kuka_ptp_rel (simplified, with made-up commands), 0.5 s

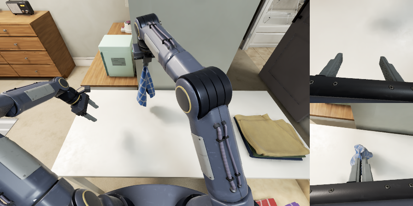R joints -42 54 -27 43 -2 69 12, 648 47 1190, 43 9 -90, 21 -98 0, 2. L joints 42 39 31 83 -16 60 -91, 512 323 971, 7 -41 -91, -99 -17 0, 79. Torso joints 566. Base. Head 0 49. Camera 52 2 1577, 66 0 -75, 0 -100 0

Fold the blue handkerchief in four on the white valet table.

R: PTP_REL {A1 0.10, A2 -0.09, A3 0.01, A4 0.09, A5 0.00, A6 -0.04, A7 -0.13}
R: GRIP(1.2)
L: PTP_REL {A1 -0.10, A2 0.03, A3 -0.02, A4 0.12, A5 -0.02, A6 -0.16, A7 0.12}
